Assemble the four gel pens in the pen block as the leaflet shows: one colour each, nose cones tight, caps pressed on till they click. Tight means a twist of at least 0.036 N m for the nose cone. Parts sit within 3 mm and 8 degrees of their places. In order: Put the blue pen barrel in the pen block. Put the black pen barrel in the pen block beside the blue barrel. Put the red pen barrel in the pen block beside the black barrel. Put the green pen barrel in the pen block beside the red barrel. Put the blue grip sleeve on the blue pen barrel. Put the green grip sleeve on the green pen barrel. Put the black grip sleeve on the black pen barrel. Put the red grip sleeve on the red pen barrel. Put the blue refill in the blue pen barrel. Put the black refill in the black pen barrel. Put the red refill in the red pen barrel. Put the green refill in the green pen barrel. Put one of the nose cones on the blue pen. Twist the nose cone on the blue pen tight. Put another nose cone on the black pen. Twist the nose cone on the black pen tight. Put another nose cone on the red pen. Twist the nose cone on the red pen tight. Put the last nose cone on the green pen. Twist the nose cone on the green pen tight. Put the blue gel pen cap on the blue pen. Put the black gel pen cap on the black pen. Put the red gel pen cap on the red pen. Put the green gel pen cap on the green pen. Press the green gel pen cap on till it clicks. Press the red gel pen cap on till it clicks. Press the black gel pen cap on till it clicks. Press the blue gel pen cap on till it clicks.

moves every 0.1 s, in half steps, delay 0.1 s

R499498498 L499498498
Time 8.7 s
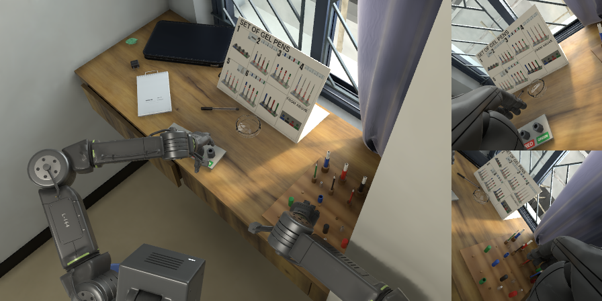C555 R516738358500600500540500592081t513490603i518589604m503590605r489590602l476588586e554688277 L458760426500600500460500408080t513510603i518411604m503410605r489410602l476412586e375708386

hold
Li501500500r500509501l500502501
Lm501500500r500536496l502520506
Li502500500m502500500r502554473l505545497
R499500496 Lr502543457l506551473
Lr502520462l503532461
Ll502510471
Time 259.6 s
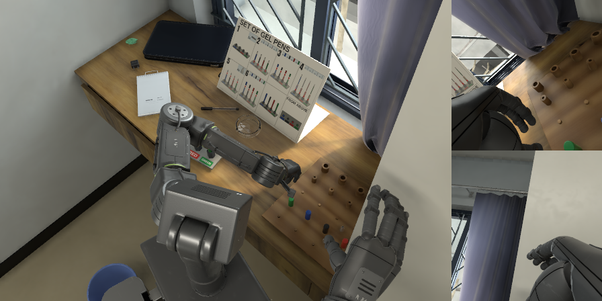C555 R526633312510542590558424529081t513490603i518589604m503590605r489590602l476588586e481676211 L523792418500600500433500426021t512478604i520444605m505444605r492466555l483467550e443736439

L608520416499534498500e624512484
L608520418499534498500e622502479
L607524419499532498500e617506470
L602532422500526500500
L585544435500518500500
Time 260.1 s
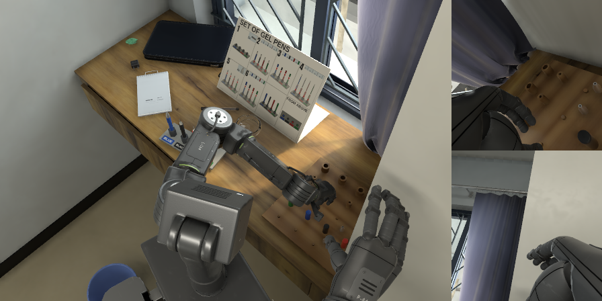C555 R526633312510542590558424529081t513490603i518589604m503590605r489590602l476588586e481676211 L546797401500600500417500444021t512478604i520444605m505444605r492466555l483467550e469740435

L564554449499512498500
L538554469
L516546486
L503528497
L498514501
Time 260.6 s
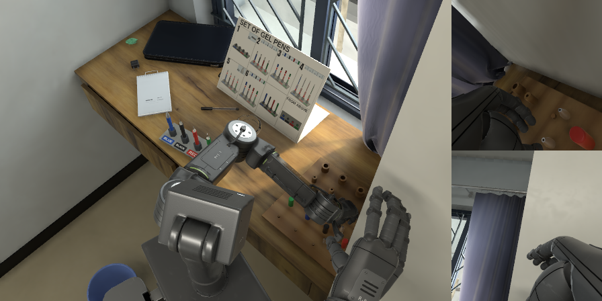C555 R526633312510542590558424529081t513490603i518589604m503590605r489590602l476588586e481676211 L560808391500600500412500452021t512478604i520444605m505444605r492466555l483467550e482747427

L496504501
hold
hold
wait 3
L496498499
L494498500
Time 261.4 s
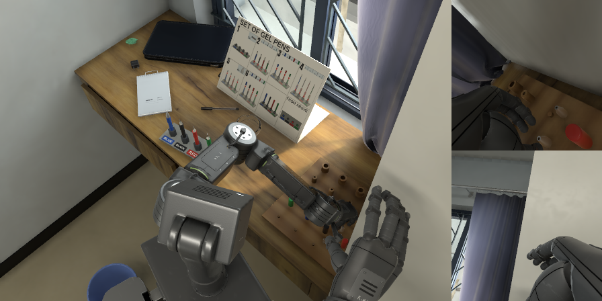C555 R526633312510542590558424529081t513490603i518589604m503590605r489590602l476588586e481676211 L560809391500600500412500452021t512478604i520444605m505444605r492466555l483467550e482747427

hold
hold
hold
L501510502
L503522503
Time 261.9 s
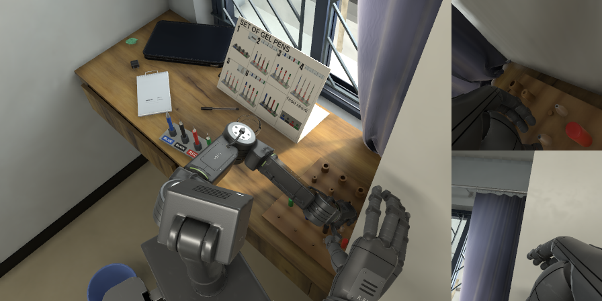C555 R526633312510542590558424529081t513490603i518589604m503590605r489590602l476588586e481676211 L559809391500600500412500452021t512478604i520444605m505444605r492466555l483467550e481747427

L503536503
L501542502
L499540503
L498530501500500500500e504508494
hold
